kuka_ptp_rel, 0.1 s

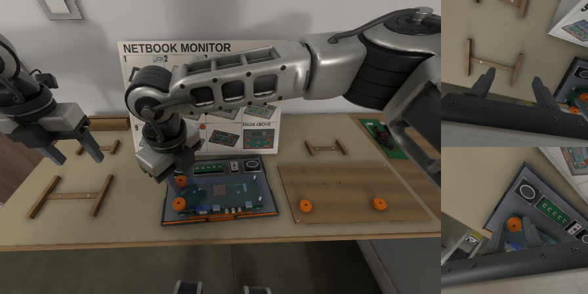R joints 98 -5 -98 93 -83 81 -140, 328 110 920, 0 0 -100, 84 -54 0, 32. L joints 127 79 -122 124 -82 90 52, 338 326 964, 0 0 -100, 15 -99 0, 70. Torso joints 382. Base. Head 4 47. Camera 119 5 1255, 68 4 -73, 7 -100 0

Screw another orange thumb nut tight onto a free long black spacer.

R: PTP_REL {A1 -0.01, A2 0.01, A3 0.04, A4 0.01, A5 -0.03, A6 0.03, A7 -0.89}
R: GRIP(0.5)
